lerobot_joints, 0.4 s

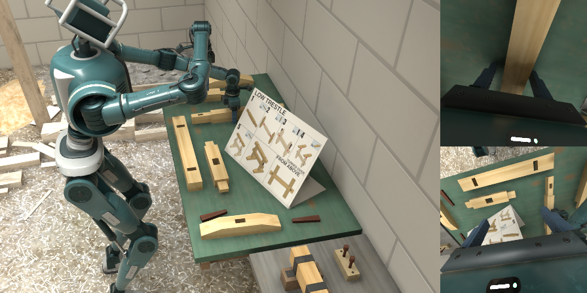R joints 98 4 -78 80 -84 103 -103, 440 48 333, 0 0 -100, 0 100 0, 110. L joints 66 19 -76 37 72 -76 -162, 606 236 15, 0 0 -100, -1 -100 0, 69. Torso joints 405. Base. Camera 168 -1491 1220, 17 77 -61, 98 -22 0
{"right_j1.pos": 98.4, "right_j2.pos": 4.2, "right_j3.pos": -78.3, "right_j4.pos": 80.0, "right_j5.pos": -83.7, "right_j6.pos": 103.5, "right_j7.pos": -102.6, "right_grip.pos": 100, "left_j1.pos": 66.2, "left_j2.pos": 18.5, "left_j3.pos": -76.2, "left_j4.pos": 37.3, "left_j5.pos": 71.6, "left_j6.pos": -76.0, "left_j7.pos": -162.2, "left_grip.pos": 63, "t1.pos": 405.0, "forward.pos": 0.0, "left.pos": 0.0, "turn_left.pos": 0.0}

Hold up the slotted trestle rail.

{"right_j1.pos": 98.4, "right_j2.pos": 4.2, "right_j3.pos": -78.3, "right_j4.pos": 80.0, "right_j5.pos": -83.7, "right_j6.pos": 103.5, "right_j7.pos": -102.6, "right_grip.pos": 100, "left_j1.pos": 66.2, "left_j2.pos": 18.5, "left_j3.pos": -76.2, "left_j4.pos": 37.1, "left_j5.pos": 71.7, "left_j6.pos": -75.9, "left_j7.pos": -162.4, "left_grip.pos": 14, "t1.pos": 405.0, "forward.pos": -0.1, "left.pos": -0.1, "turn_left.pos": 0.0}
